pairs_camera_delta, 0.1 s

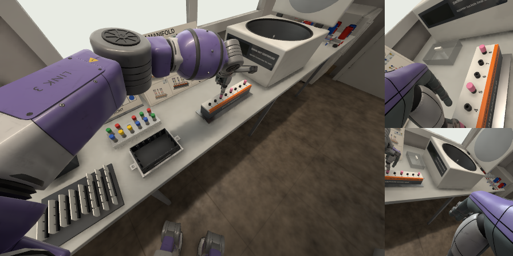R 397 -9 167, 0 58 81, 21 -79 57, 96, tips 15 -12 123, 21 106 124, 4 106 125, -13 107 122. L 141 -181 601, 1 59 81, -12 80 -58, 13, tips 14 -27 124, 15 -66 125, 6 -43 74, -10 -40 66. Base. Head 12 54. Camera 1244, 0 -58 -81

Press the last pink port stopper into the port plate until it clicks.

R: position x=+1 y=-2 z=+2 rotation rx=-0.1 ry=+0.0 rz=+0.0 thumb thumb_x=+0 thumb_y=+0 thumb_z=+0 index index_x=+0 index_y=+0 index_z=+0 ring ring_x=+0 ring_y=+0 ring_z=+0 | L: position x=-2 y=+1 z=+4 rotation rx=+0.2 ry=-0.4 rz=+0.1 grip=-1 thumb thumb_x=+2 thumb_y=-1 thumb_z=+1 index index_x=+0 index_y=+0 index_z=+0 middle middle_x=+0 middle_y=+0 middle_z=+0 ring ring_x=+0 ring_y=+0 ring_z=+0 | base forward=+0 left=+0 turn_left=+0.0 | head pan=+0.2 tilt=-0.1
